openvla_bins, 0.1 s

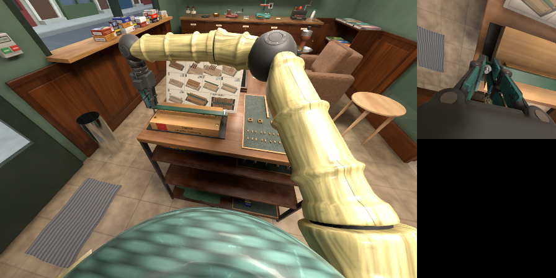R -280 -179 683, 0 67 74, 98 14 -12, 15. Camera 492, 0 -67 -74

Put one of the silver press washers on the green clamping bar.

128 128 128 128 128 128 59
